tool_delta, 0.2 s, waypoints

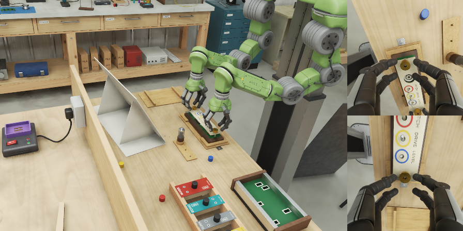R 156 769 1289, 0 100 0, -86 0 -51, 33, tips 18 -25 146, 18 24 147, -18 24 147, -18 -24 147. L 246 756 1100, 0 100 0, -99 0 -17, 33, tips 19 24 146, 18 -24 146, -18 -24 146, -18 24 146. Base. Camera 837, 4 54 84, 100 -8 0

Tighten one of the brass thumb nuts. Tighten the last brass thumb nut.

R500500500500500500499t500500500i500500501m500500500r500501500 L498503499500500444501t500501499i500500500m500500500r500500500 B500500500
